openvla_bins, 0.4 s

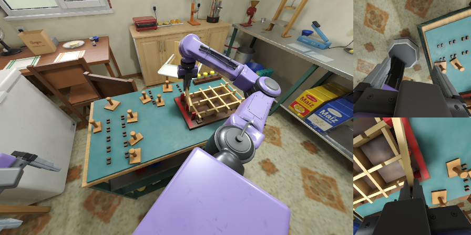R 53 -165 652, 0 62 79, -99 9 -7, 9. L -321 167 263, 0 62 78, 16 -77 61, 94. Base. Head -52 52. Camera 561, 0 -62 -78

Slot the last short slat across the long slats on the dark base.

158 137 144 128 111 106 0 128 128 128 128 128 128 255 128 128 128 128 128
